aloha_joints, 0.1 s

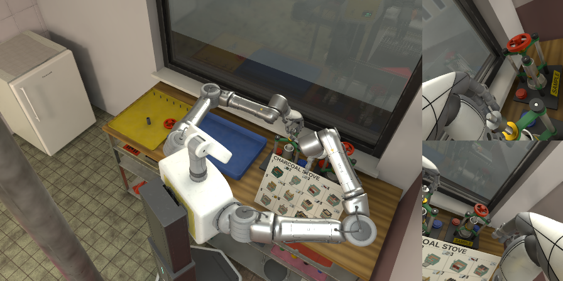R joints 82 66 -40 116 -103 101 -117, 533 -177 1255, 0 0 -100, 100 0 0, 104, tips 9 -10 133, 25 112 135, 6 113 135, -11 113 131. L joints 75 52 -68 104 59 -66 55, 729 119 1087, -1 -2 -100, -95 32 0, 33, tips 15 -26 134, 26 -75 135, 7 -75 135, -11 -43 70. Torso joints 772. Base. Camera -354 -675 2407, 39 55 -74, 82 -58 -1
[1.309, 0.901, -1.180, 1.813, 1.029, -1.148, 0.954, 0.32, 0.015, -0.026, 0.134, 0.026, -0.075, 0.135, 0.007, -0.075, 0.135, -0.011, -0.043, 0.070, 1.427, 1.147, -0.692, 2.028, -1.805, 1.770, -2.040, 1.00, 0.009, -0.010, 0.133, 0.025, 0.112, 0.135, 0.006, 0.113, 0.135, -0.011, 0.113, 0.131, 0.772, 0.000, 0.000, 0.000]

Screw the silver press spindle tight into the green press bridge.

[1.330, 0.806, -1.200, 1.812, 0.874, -1.469, 1.456, 0.32, 0.015, -0.027, 0.134, 0.026, -0.075, 0.135, 0.007, -0.075, 0.135, -0.011, -0.044, 0.071, 1.426, 1.147, -0.692, 2.029, -1.806, 1.769, -2.040, 1.00, 0.009, -0.010, 0.133, 0.025, 0.112, 0.135, 0.007, 0.113, 0.135, -0.011, 0.113, 0.131, 0.772, 0.000, 0.000, 0.000]
